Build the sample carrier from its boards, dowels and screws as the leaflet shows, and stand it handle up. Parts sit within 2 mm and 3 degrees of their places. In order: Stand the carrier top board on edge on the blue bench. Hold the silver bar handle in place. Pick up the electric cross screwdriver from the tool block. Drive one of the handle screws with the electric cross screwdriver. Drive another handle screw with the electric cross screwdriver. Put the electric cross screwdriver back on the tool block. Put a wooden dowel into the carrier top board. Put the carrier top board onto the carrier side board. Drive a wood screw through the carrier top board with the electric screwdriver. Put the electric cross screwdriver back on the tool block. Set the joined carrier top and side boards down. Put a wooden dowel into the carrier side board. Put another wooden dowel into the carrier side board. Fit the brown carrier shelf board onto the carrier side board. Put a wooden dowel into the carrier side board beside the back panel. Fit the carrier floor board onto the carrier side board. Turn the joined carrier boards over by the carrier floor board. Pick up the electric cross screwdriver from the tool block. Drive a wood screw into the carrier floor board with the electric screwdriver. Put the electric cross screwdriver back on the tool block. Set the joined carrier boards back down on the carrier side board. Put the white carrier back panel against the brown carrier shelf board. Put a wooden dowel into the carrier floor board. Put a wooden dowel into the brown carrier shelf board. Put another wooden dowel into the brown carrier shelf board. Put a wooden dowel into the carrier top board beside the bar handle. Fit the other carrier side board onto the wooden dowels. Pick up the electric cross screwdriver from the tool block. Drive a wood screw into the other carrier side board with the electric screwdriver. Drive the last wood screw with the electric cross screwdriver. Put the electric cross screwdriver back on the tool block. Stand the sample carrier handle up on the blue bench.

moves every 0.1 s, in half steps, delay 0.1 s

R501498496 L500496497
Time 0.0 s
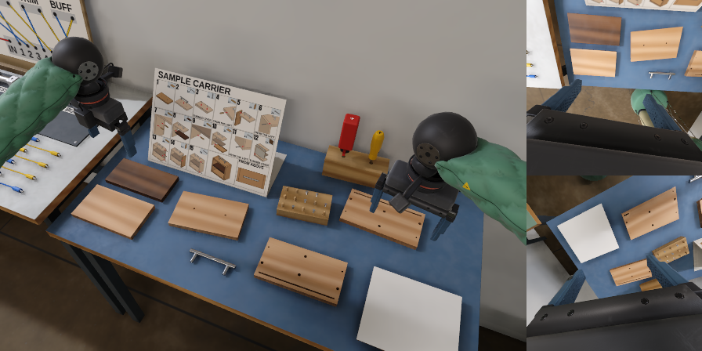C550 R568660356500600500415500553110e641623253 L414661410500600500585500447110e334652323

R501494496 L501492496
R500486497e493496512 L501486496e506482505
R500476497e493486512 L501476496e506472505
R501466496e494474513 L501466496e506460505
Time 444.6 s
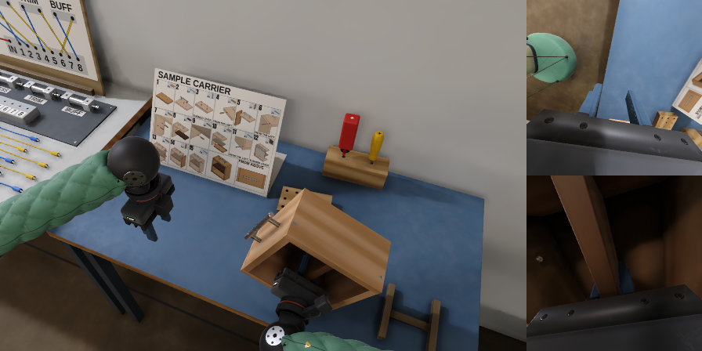C550 R529695361535500594581551470016e608643250 L444683367500600500538500593044e332673330

R501486496515500538500e500532484
R501490496518500538500e500534484
R501496496518500538500e496536486
R500502497516500540500
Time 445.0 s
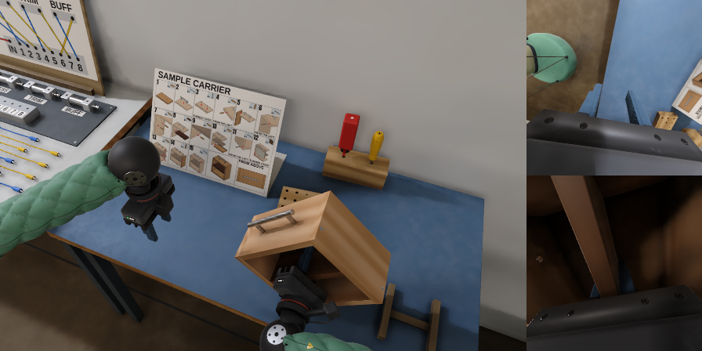C550 R529694361536500593564573475016e609648247 L444683367500600500538500593044e332673330

R500506497515500538500
R500508497516500537500e491540489
R500512497516500537500e491534492
R501516496515500536500e489536491
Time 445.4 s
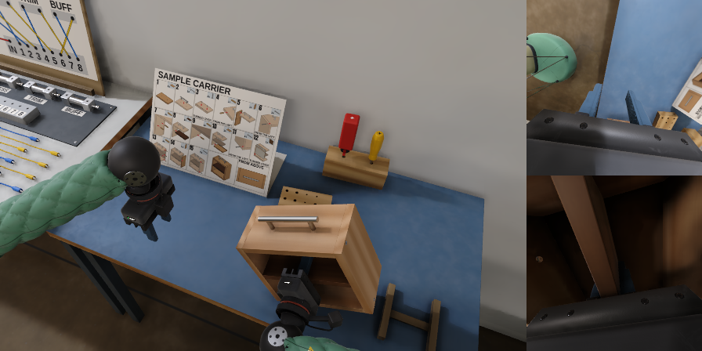C550 R529697361536500593536592486016e609658242 L444683367500600500538500593044e332673330

R501520496514500533500e488538490
R501522496514500530500e486538491
R500528497513500532500e486538491
R498528496511500527500e487534494
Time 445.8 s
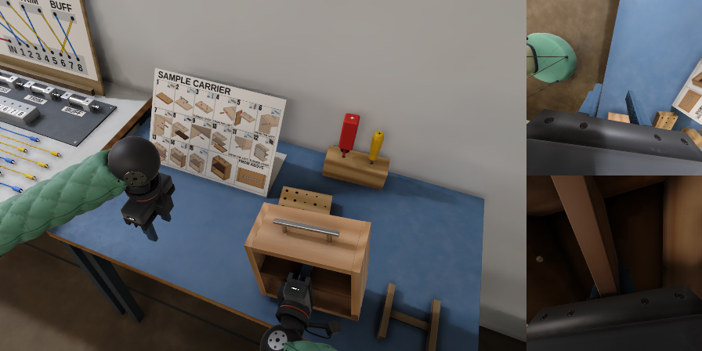C550 R529703361536500593510599496016e607666239 L444683367500600500538500593044e332673330

R500516497507500516500
hold
hold
hold
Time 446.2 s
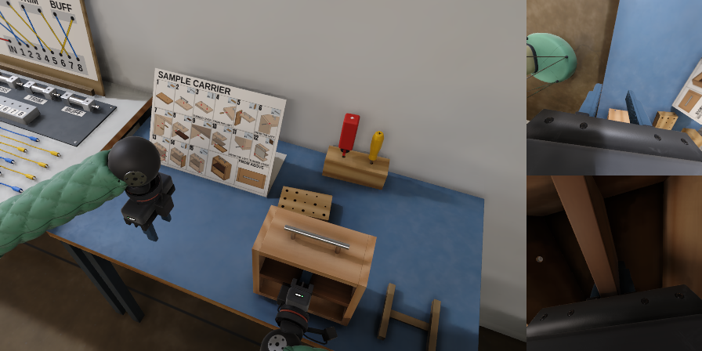C550 R529707361536501593500600499016e606668238 L444683367500600500538500593044e332673330

hold
R500492497503500500500
R500496497
R500504497
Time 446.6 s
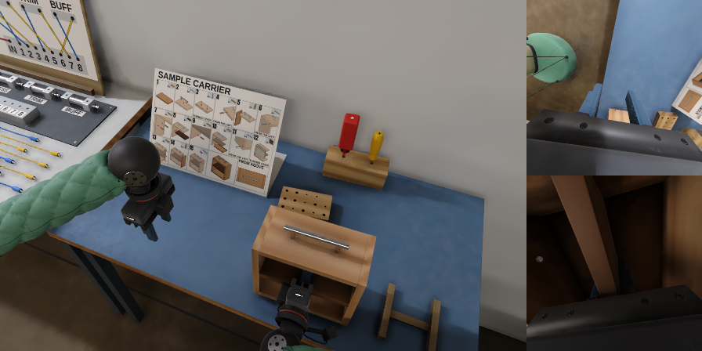C550 R529707361536500593500600500016e606669238 L444683367500600500538500593044e332673330

R500508497504500498500
R500506497
R500504497501500498500
R500506497
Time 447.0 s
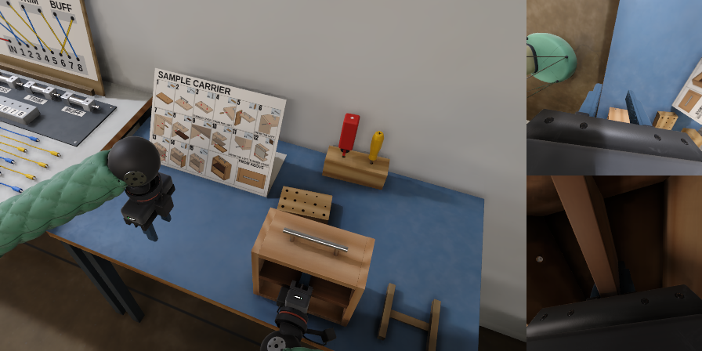C550 R529709361536500593500600500016e605670238 L444682367500600500538500593044e332673330

hold
R501506496
hold
hold
hold
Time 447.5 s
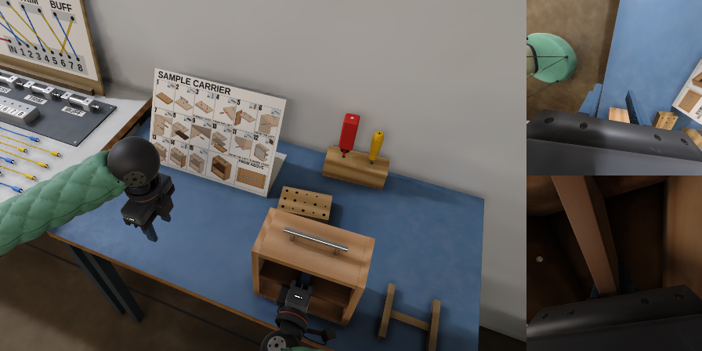C550 R529709361536500593500600500016e605670238 L444683367500600500538500593044e333673330

R501494498500500500500
hold
hold
hold
R501490496
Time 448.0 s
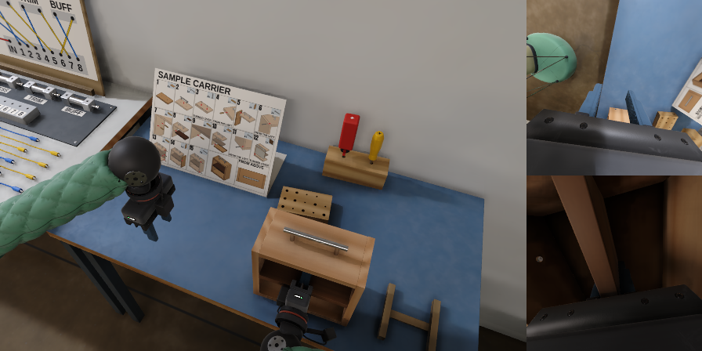C550 R529709361536500593500600500016e605670238 L444683367500600500538500593044e333673330

hold
R500490497
hold
hold
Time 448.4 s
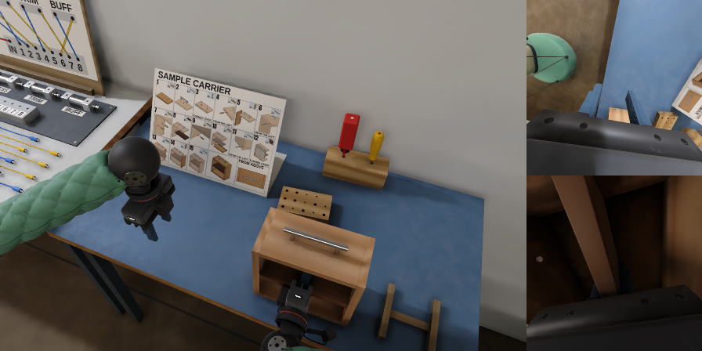C550 R529709361536500593500600500016e605670237 L444683367500600500538500593044e332673330

R500496497501500498540
hold
hold
hold
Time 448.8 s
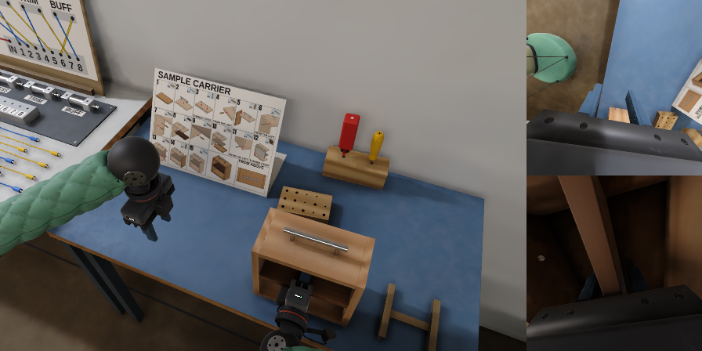C550 R529709361536499593500600500056e605670237 L444682366500600500538500593044e332673330

hold
hold
hold
hold
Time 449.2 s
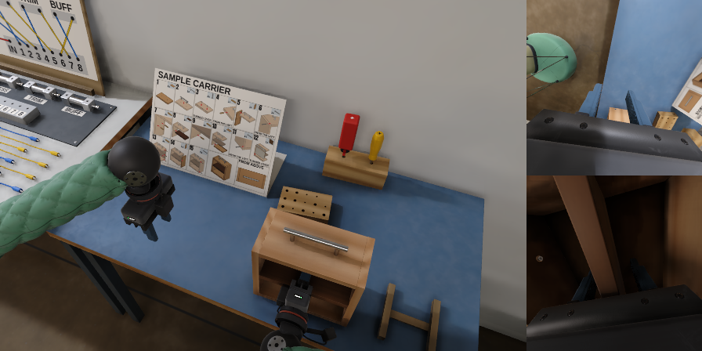C550 R529709361536500593500600500056e605670238 L444683367500600500538500593044e332673330

R492504478
R485510459
R483510449e500514487
R484502450e501508490
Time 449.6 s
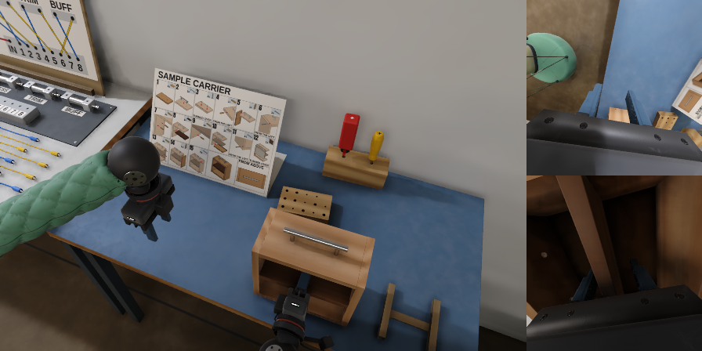C550 R526711355536500593500600500056e606672235 L444683367500600500538500593044e332673330

R484498453e501508490
R483498452e500510487
R484498453e502510488
R483498452e502510488
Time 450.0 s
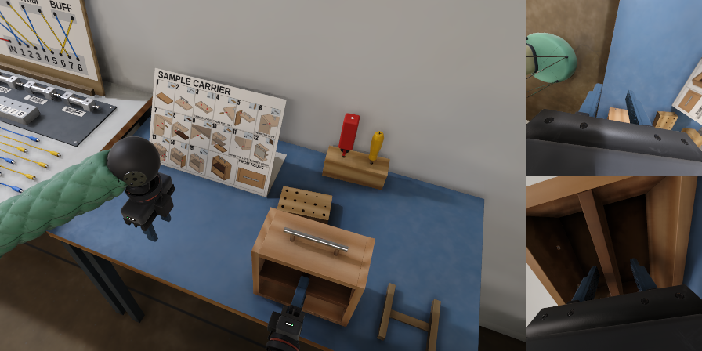C550 R523711345536500593500600500056e606674232 L444683367500600500538500593044e332673330

R481498448e500512487
R476498441e499512486
R475498433e498516483
R475496433e500516482
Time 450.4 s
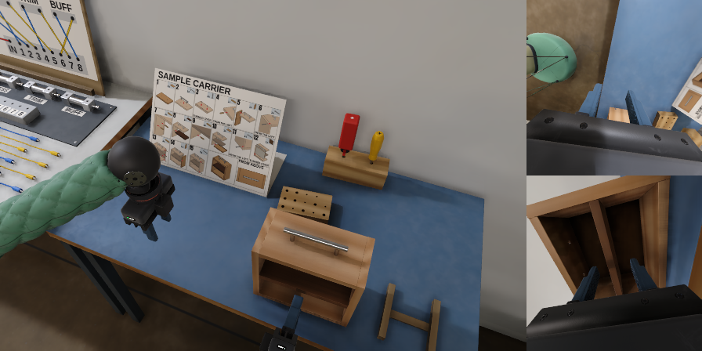C550 R519711335536500593500600500056e607675229 L444682367500600500538500593044e333673330

R483498455e499512489
hold
hold
hold
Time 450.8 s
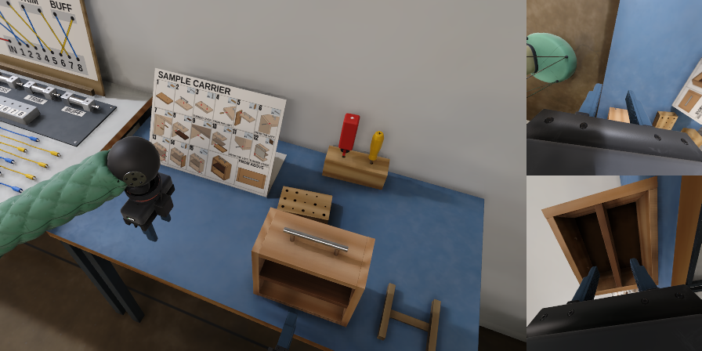C550 R516711328536500593500600500056e607678226 L444683367500600500538500593044e333673330

hold
R501496496
hold
hold
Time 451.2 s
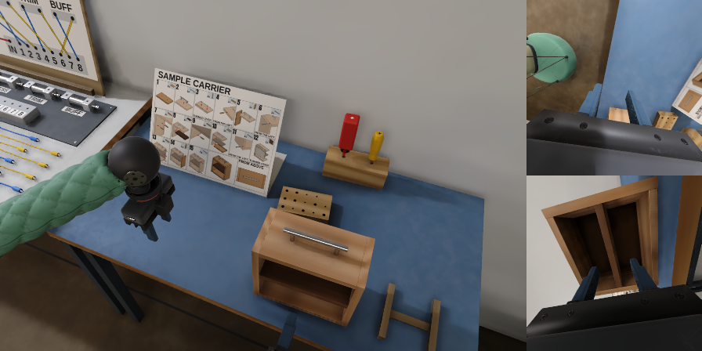C550 R516711328536500593500600500056e607678226 L444683367500600500538500593044e333673330

R501498498
hold
hold
hold
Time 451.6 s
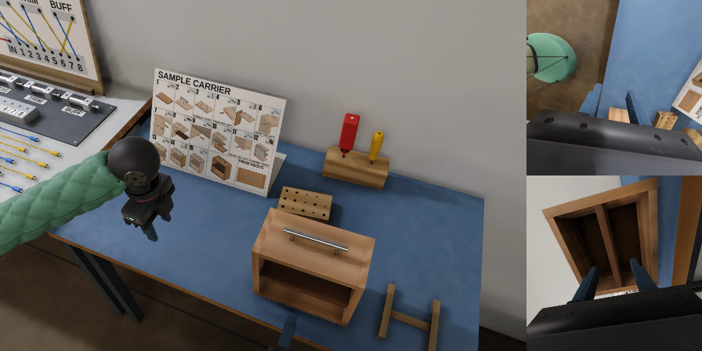C550 R516711328536500593500600500056e607678226 L444683367500600500538500593044e333673330

hold
hold
hold
